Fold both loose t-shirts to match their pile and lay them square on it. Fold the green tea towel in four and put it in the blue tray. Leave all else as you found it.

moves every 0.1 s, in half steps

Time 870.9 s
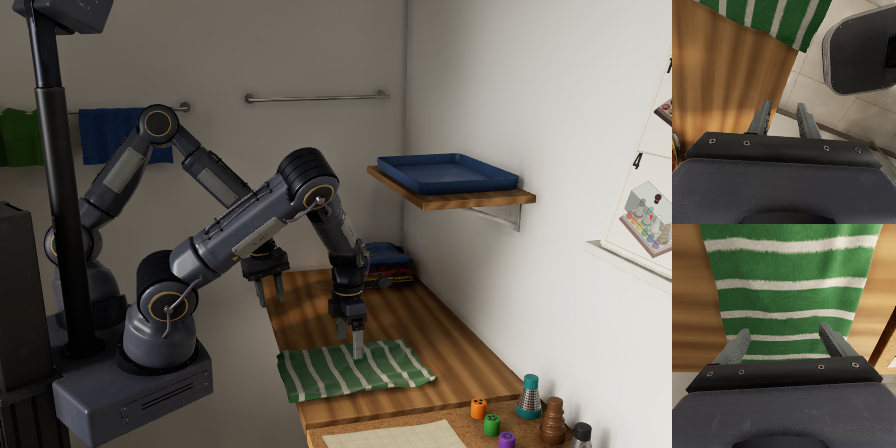C516 R501665582503600500535499406096e481554528 L453654620513599503413513453037e389541623

R486458501501476494492
R480462496501476494493
R476466496501476494491
R474470497501476494500
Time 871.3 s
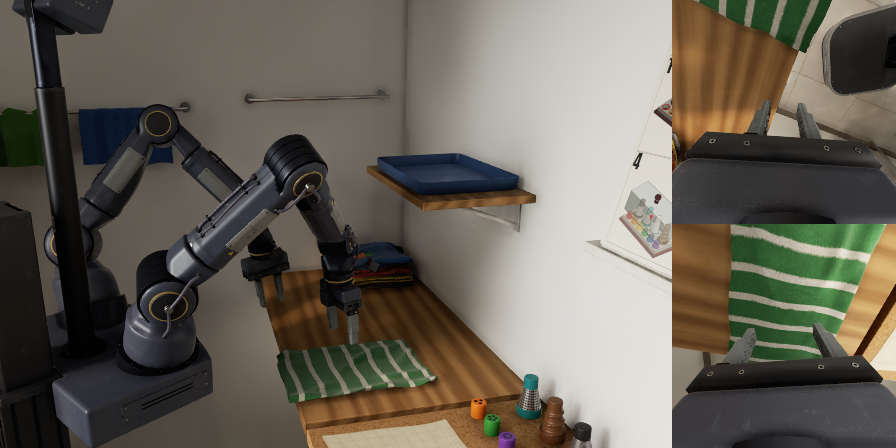C516 R497658582507600502551498414083e476548525 L453654620513599503413513453037e389541623

R474476497499478494497e485484486
R478482498498484496500
R482488498500488498500
R488494499
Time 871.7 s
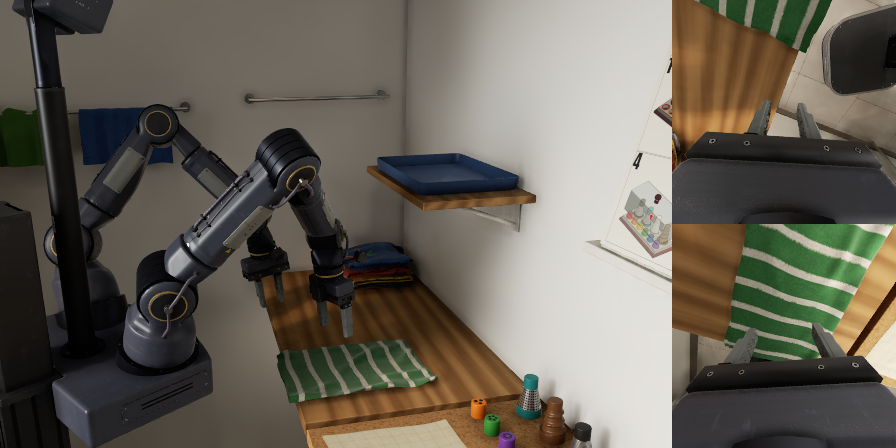C516 R493654581510599502561496421080e473545522 L453654621513599503413513453037e389541623

R494496499500498498500
hold
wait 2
R498500502 L496498502 B500500499
R497500506 L496498504 B499500498
